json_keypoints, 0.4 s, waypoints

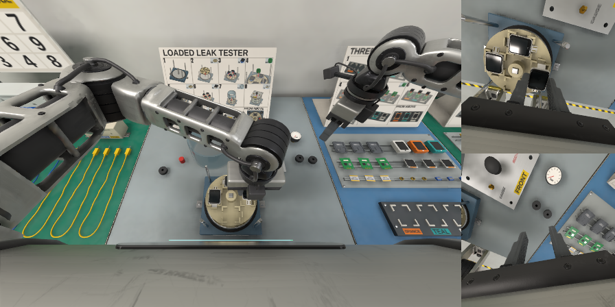R 395 -282 188, -1 0 -100, 69 -72 -1, 40. L 240 -48 135, 1 1 -100, 1 -100 -1, 33. Base. Head 0 58. Camera 109 -1 527, 53 0 -85, 0 -100 0
{"right": {"points": [396.2, -282.0, 307.9, 374.8, -260.2, 188.0, 416.2, -303.4, 187.7]}, "left": {"points": [239.1, -49.8, 254.8, 240.3, -74.7, 134.5, 240.0, -21.9, 135.1]}, "base": [0.0, 0.0, 0.000], "head": [0.000, 1.011]}

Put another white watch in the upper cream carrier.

{"right": {"points": [399.6, -290.2, 307.9, 377.9, -268.8, 188.0, 420.3, -311.1, 187.8]}, "left": {"points": [237.6, -50.8, 244.3, 238.7, -71.5, 124.1, 238.3, -28.4, 124.4]}, "base": [-0.2, 0.0, 0.000]}
